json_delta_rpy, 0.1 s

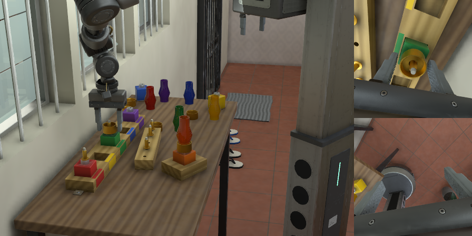R 515 -367 1057, 0 0 -100, 0 -100 0, 110. L 366 476 888, 0 0 -100, 74 68 0, 55. Base. Camera -908 1288 1511, 70 -61 -37, -65 -76 -1

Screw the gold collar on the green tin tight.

{"left": {"position": {"x": 0.5, "y": 0.4, "z": 0.1}, "rotation": {"roll": 0.0, "pitch": 0.0, "yaw": 11.6}}}
